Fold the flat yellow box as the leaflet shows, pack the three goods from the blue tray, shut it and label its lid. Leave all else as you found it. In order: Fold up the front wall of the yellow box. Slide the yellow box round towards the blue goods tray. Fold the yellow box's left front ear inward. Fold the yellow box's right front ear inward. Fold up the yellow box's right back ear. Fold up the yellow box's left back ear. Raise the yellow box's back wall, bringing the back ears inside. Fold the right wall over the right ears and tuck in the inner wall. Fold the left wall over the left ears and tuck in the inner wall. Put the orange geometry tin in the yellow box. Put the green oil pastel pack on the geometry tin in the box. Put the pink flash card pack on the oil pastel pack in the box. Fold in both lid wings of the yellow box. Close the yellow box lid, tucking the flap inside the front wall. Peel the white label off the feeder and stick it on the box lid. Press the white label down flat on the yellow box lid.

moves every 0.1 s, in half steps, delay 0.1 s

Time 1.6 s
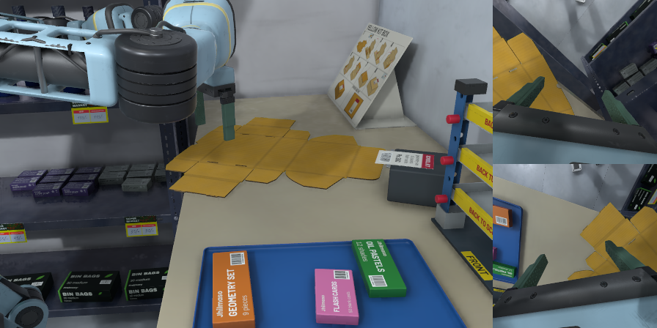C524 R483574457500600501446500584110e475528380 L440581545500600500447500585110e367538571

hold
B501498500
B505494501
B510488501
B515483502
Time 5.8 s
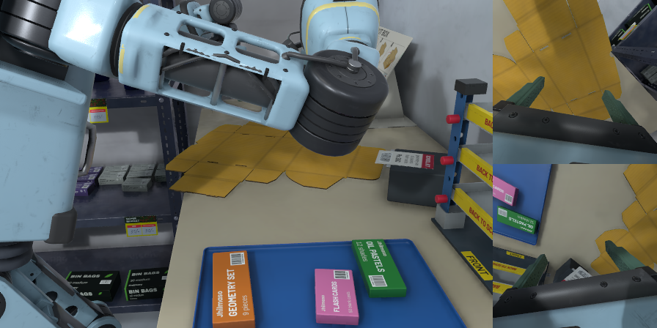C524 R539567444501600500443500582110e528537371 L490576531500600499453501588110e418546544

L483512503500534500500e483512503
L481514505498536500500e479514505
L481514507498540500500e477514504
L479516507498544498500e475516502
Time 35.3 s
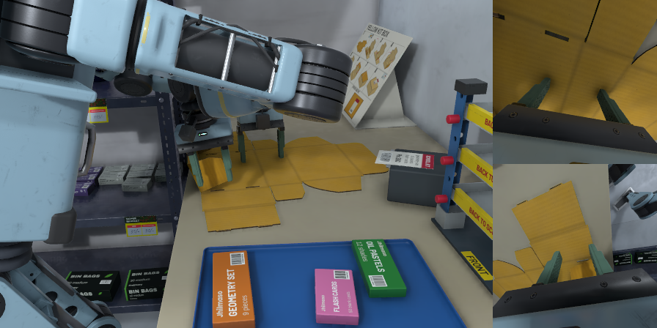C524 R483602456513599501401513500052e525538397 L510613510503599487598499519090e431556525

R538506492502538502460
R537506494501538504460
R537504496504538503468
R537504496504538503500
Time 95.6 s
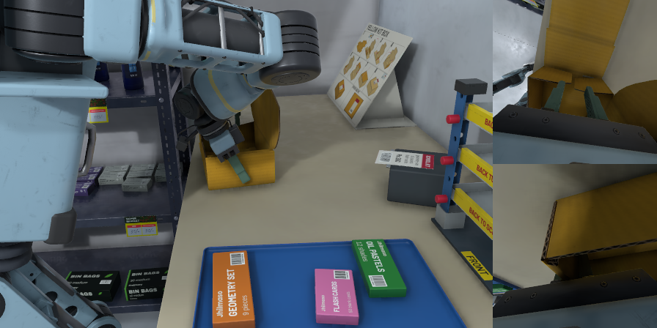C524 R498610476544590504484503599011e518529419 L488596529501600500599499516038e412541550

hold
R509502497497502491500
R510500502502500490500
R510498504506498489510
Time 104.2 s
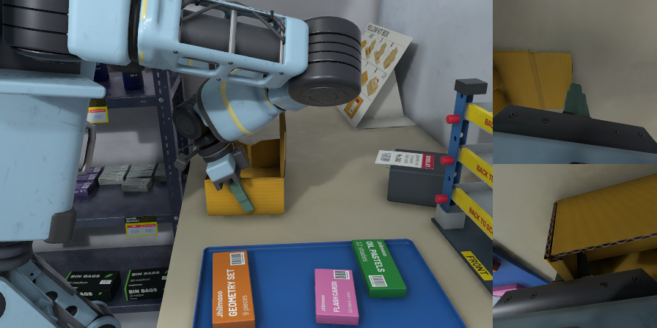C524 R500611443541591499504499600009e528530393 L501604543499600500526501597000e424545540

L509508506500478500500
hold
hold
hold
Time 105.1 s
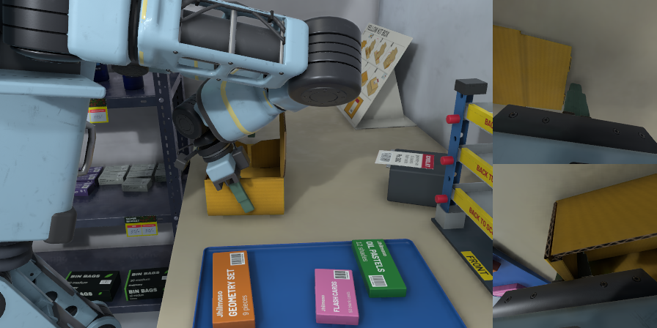C524 R500611443541591499504499600009e528530393 L503611545500600502509498600000e427547536

L500512488
L502502486500500498500
L502502488500500486500e470508519
L501498494498500473500
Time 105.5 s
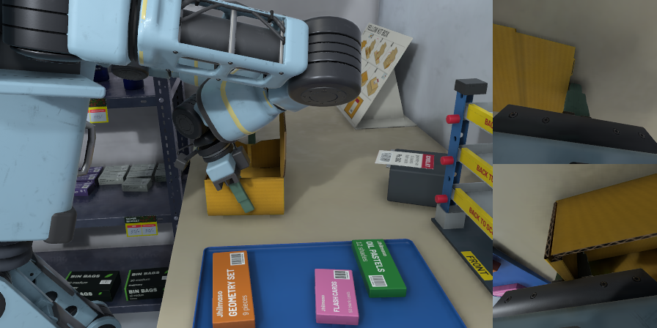C524 R500611443541591499504499600009e528530393 L504614543500600503509497600000e427549535

L500498498497502467500
L501496496496500465500
L501494494493494466500
L501494494486490473500
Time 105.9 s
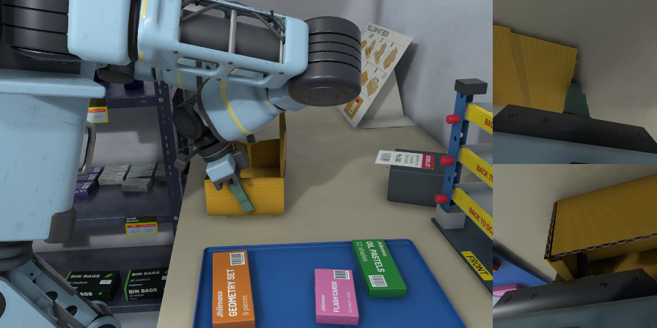C524 R500611442541591499504499600009e528530393 L504614542523597502508496600000e414552542

L501494494474492486500
L501492492464496496500
L501490492461500502500
L501488492461502504500
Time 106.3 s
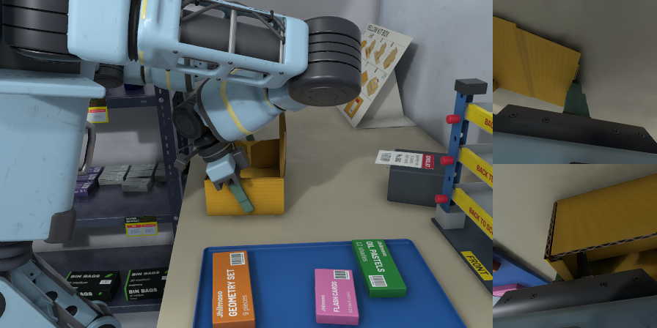C524 R500611442541591499504499600009e528530393 L503612542535593488502512599000e407555544

L502486490463502504500
L502482490463502504500
L502482488462502508500
L502482488464504510500
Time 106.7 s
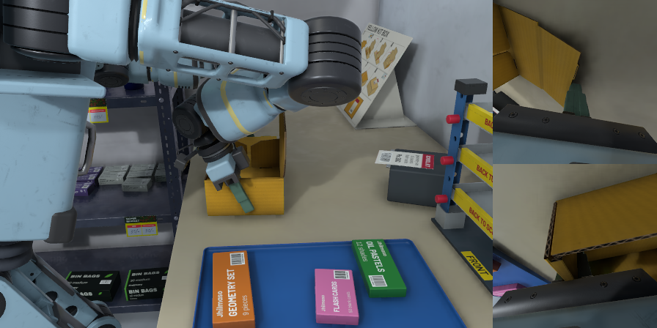C524 R500611442541591499504499600009e528530393 L503609541532587463502538592000e411554543

L502478488469508513500
L502476486475510514500
L503472484480510513500
L501470484482508511500
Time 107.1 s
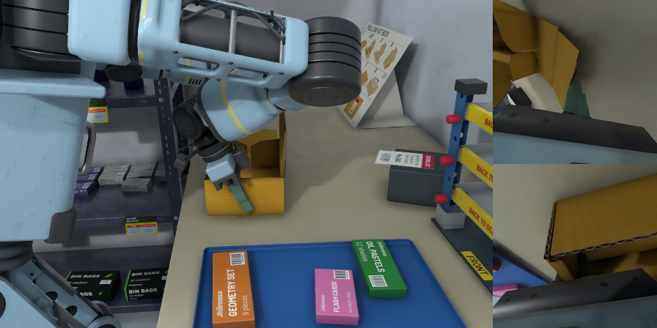C524 R500611442541591499504499600009e528530393 L503605539522579443502558581000e422549539

L501468484483504507500
L501468482485502504500
L501470480
L500472478
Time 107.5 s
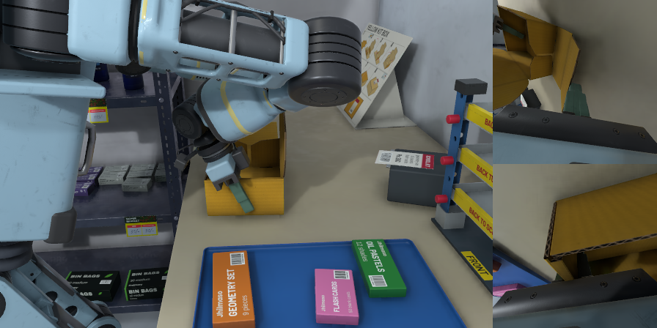C524 R500611442541591499504499600009e528530393 L503598536515573433501568574000e428545537

L500484486
hold
L502500500
hold
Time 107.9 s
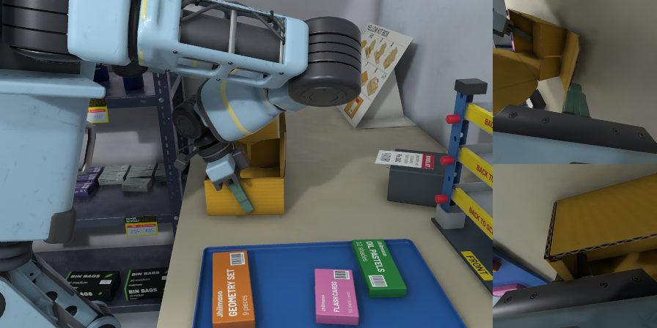C524 R500611442541591499504499600009e528530393 L503594533515572432501568573000e425546539

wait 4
L502502500
hold
hold
hold
L500474474498508498500
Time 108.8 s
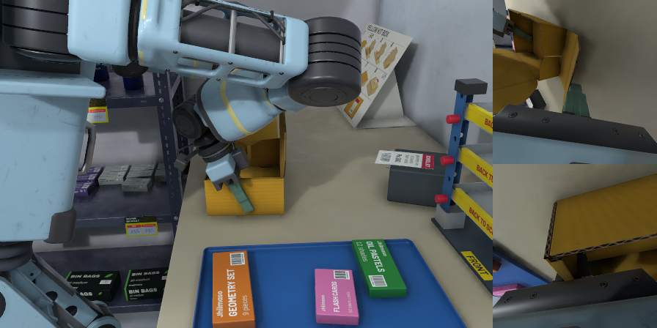C524 R500611442541591499504499600009e528530393 L503594533515572432501568573000e425546539

L498450449499516496524
L499454443499518492500e486504510
L503472448498516488540
L504484450498510489527
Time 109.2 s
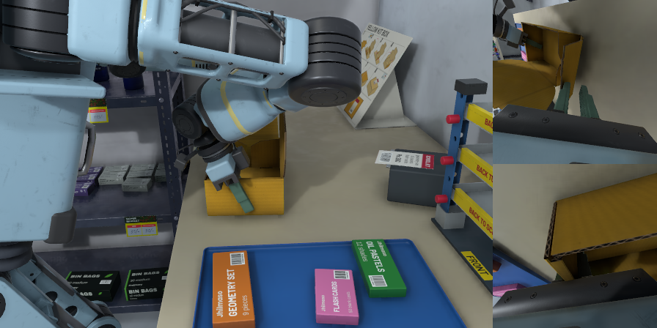C524 R500611442541591499504499600009e528530393 L503586523511571431512568572026e423547540

L503490448499504494525
L502496441499500496500
L502502438
L501506435498500498500
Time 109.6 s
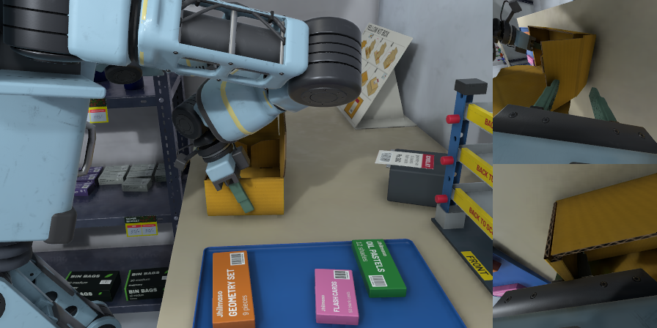C524 R500611442541591499504499600009e528530393 L503584511513570430518568571058e420551539

L501512435
L499520445500500498500
L501526458
L501530470506500499500
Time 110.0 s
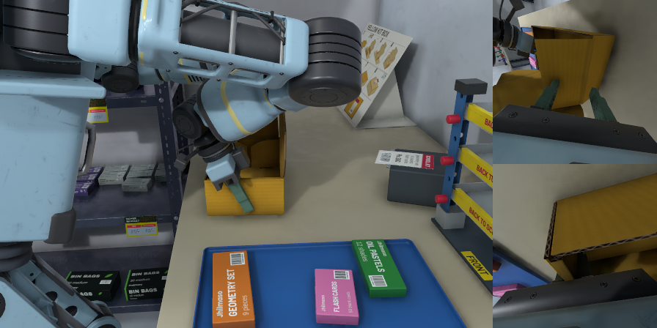C524 R500611442541591499504499600009e528530393 L503587498514570430519568571058e418556536

L501530482512498498493
L499526494520494499500
L498522502526494500500
L498516502531494499500
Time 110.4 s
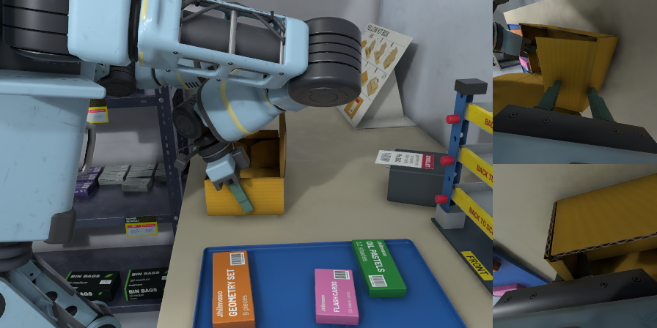C524 R500611442541591499504499600009e528530393 L503592494516576438517560578052e417558535

L498512502533492499500
L498514502535492500500
L498516500537492498500
L498516500537492498500e510488504
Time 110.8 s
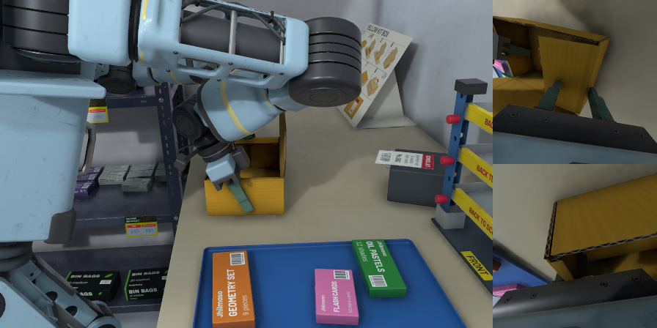C524 R500611442541591499504499600009e528530393 L502594494520589458513540591052e417557537

L498516502537492498500e512488502
L500516502533492497500
L500516500527492496500
L502516498525492494500
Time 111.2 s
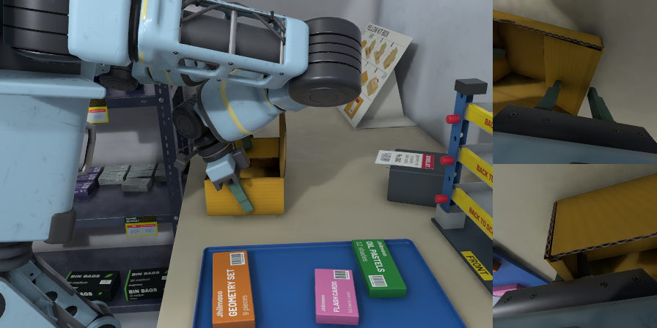C524 R500611442541591499504499600009e528530393 L502597494524596484508515599051e419555537

L502520498525494494496
L504532503515496492500
L505546509506498489492
L504550513500500488500
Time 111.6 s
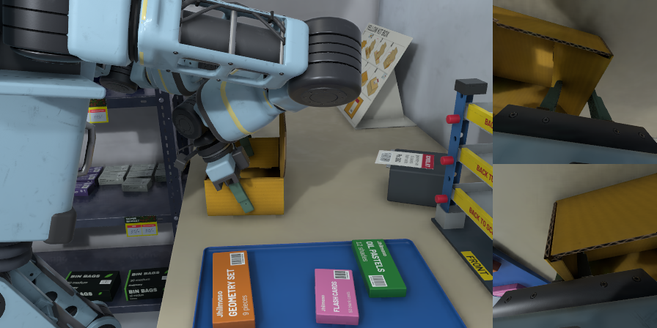C524 R500611442541591499504499600009e528530393 L502602494531595498504500600042e420557535

L506546513500502488487
L505532517500500490500
L502522514499500494500
L501522516500500498490
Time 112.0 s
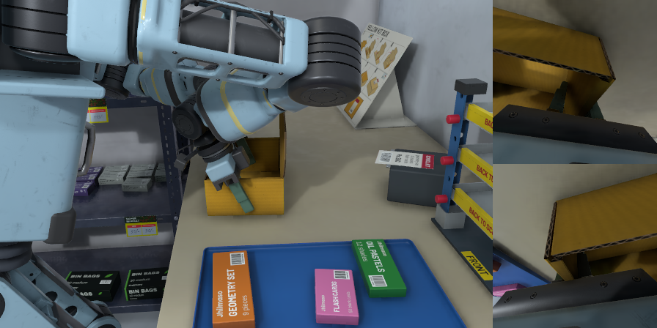C524 R500611442541591499504499600009e528530393 L503608496539592497505501600029e414560535

L499520516502498502490
L500520512504498503490
L500520512506498503490
L500522512506498503490
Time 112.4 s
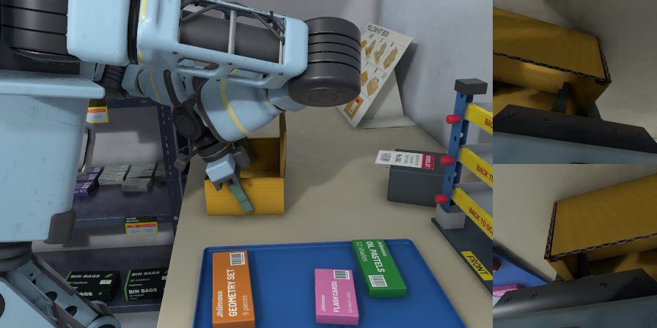C524 R500611442541591499504499600009e528530393 L503608497540592496505503600022e413561536

L500524514506498503490
L500526512504500503491
L500526510504500503492
L499526508504498503493
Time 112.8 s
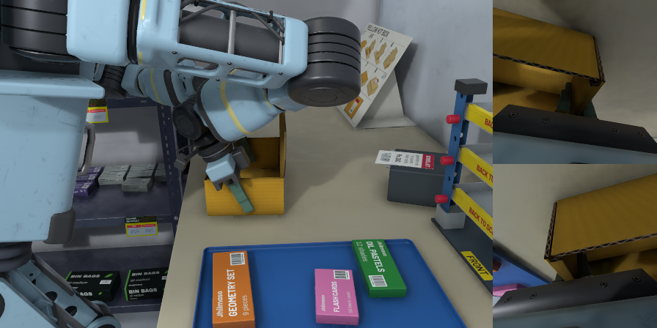C524 R500611442541591499504499600009e528530393 L503608498540592496505502600013e413561536

L499526508504498503494
L499524504501498504495
L499520504501498504495
L499520504501498504495
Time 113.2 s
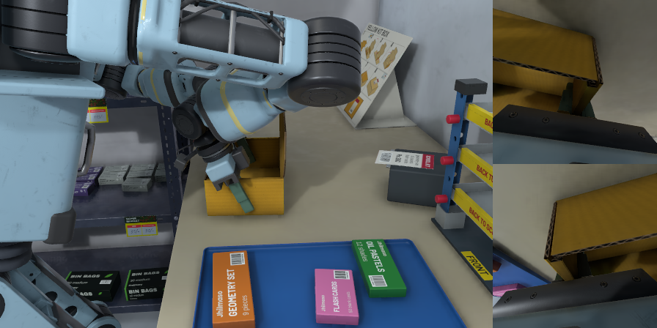C524 R500611442541591499504499600009e528530393 L503609498540592497505501600009e413561536

hold
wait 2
L500522502499498504507
hold
L500522500500500502507
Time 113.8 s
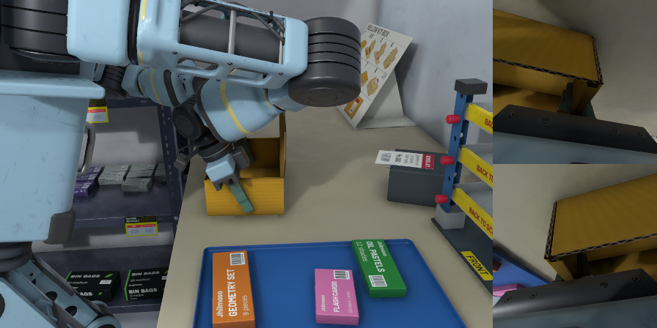C524 R500611442541591499504499600009e528530393 L503609498540592498505500600010e413561536

L500522500
L502522500500498498500
L502522500499498496500
L504520501499498492500
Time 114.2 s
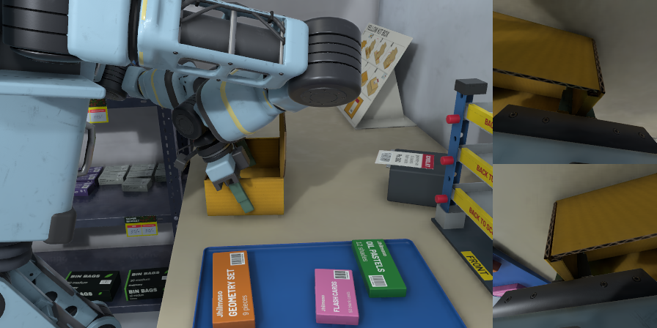C524 R500611442541591499504499600009e528530393 L503611498540592498505500600010e413561536

L508520501498498488500
L510520500499500484500
L510518500499500482500
L508520501499500484500
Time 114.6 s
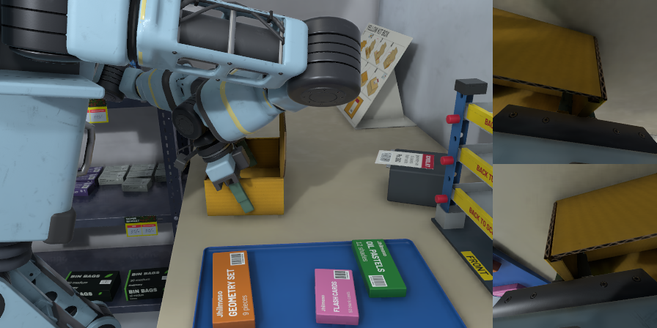C524 R500611442541591499504499600009e528530393 L504611498545589498504500600010e411562536

hold
L504524501
hold
hold
L501526504505496497510
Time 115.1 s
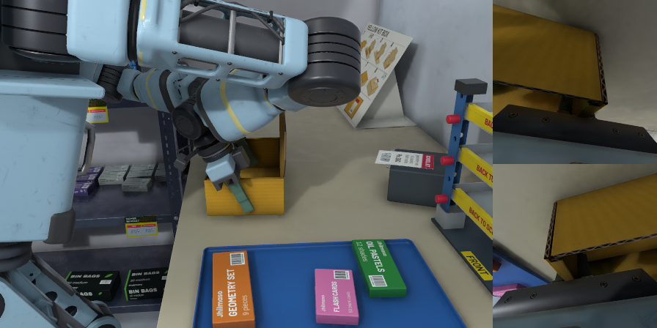C524 R500611442541591499504499600009e528530393 L505610498549587498504500600010e410563536

L500526510510494500516
L500526514512492502500e505504493
L498524512510492502500e503504494
L497518504501496504496e501502496
